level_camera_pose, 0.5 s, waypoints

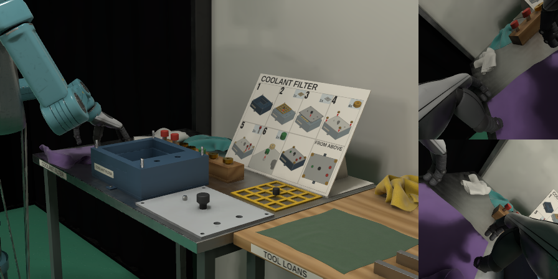R -304 476 1767, 2 100 1, 85 -2 53, 51, tips 15 14 124, 22 80 125, 4 80 125. L -407 477 1937, 2 100 2, -79 3 -61, 52, tips 15 -13 124, 21 -80 125, 4 -80 126. Base. Camera 511, 0 24 97, 100 0 0
R424619692502600501585498553051t500500500i500500500m500500500 L398619734502600502421503439052t500500500i500500500m500500500 B500500500

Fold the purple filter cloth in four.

R423624691502600501585498553052 L399624733502600502421503439052m500501500
